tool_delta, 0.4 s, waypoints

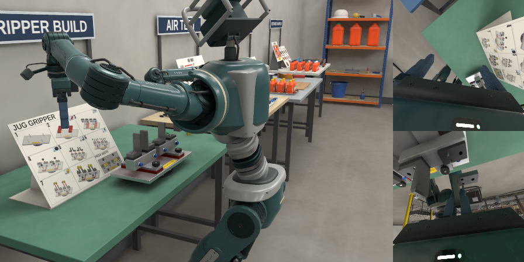R -78 389 1555, 49 83 -27, 48 1 88, 10. L -373 263 1062, 0 100 0, -34 0 94, 110. Base. Camera 578, 0 27 96, 100 0 0

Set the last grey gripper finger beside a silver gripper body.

R501496504498500497490 L500500500
